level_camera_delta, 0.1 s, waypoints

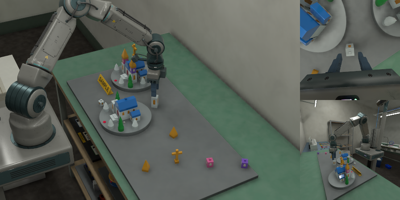R 20 1131 1546, 0 100 0, 21 0 98, 44. Base. Camera 2052, 0 61 79, 100 0 0

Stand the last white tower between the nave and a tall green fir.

R500520500500501500500 B500500501
